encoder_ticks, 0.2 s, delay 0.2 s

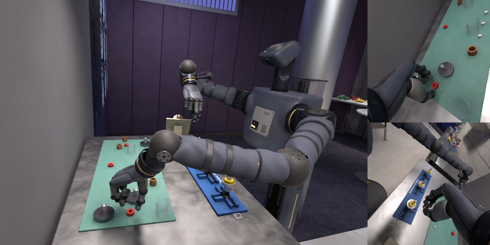R joints 105 44 -80 111 118 -69 -15, 420 -59 1059, 0 -1 -100, 7 100 -1, 6, tips 15 36 124, 24 58 125, 7 56 125, -10 43 55, -22 42 50. L joints 78 33 -62 53 87 -68 -31, 715 238 903, 0 0 -100, -71 71 0, 30, tips 15 -24 125, 24 -69 125, 6 -69 125, -10 -40 66, -22 -39 60. Torso joints 600. Base. Camera 777 749 1281, -35 -90 -27, -94 34 8
3244,2545,1141,3314,3386,1258,1872,6,15,36,124,24,58,125,7,56,125,-10,43,55,-22,42,50,2935,2421,1342,2655,3037,1272,1699,30,15,-24,125,24,-69,125,6,-69,125,-10,-40,66,-22,-39,60,600,0,0,2048

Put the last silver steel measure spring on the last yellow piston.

3223,2524,1081,3399,3276,1362,1991,0,16,44,122,23,53,124,6,53,123,-11,43,55,-21,41,51,2934,2423,1341,2659,3036,1275,1702,30,15,-23,124,24,-69,125,6,-69,125,-10,-40,66,-21,-39,59,600,0,0,2048
